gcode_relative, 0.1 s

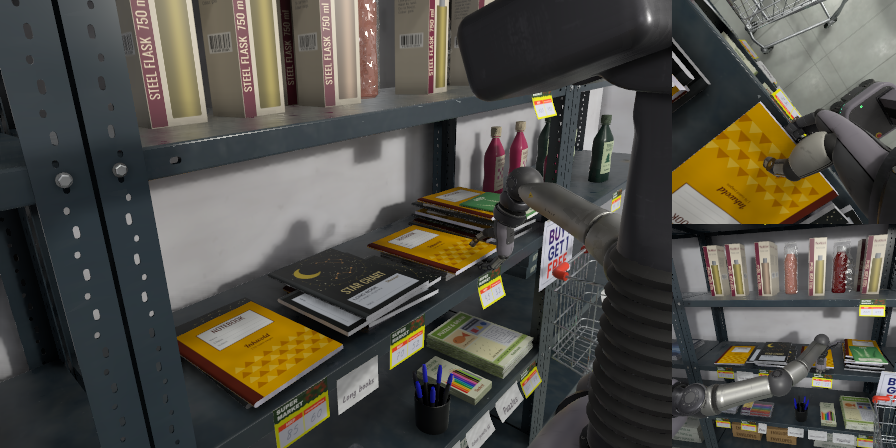R 490 -593 39, 85 0 -53, -53 0 -85, 27, tips 13 19 104, 17 59 105, 3 59 105, -11 60 102. Base. Camera 6 323 459, 68 -66 -32, -71 -70 -5

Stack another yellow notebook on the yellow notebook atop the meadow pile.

G91 G1 X-9.3 Y1.6 Z4.2 A0.0 B0.0 C0.0 S27.4
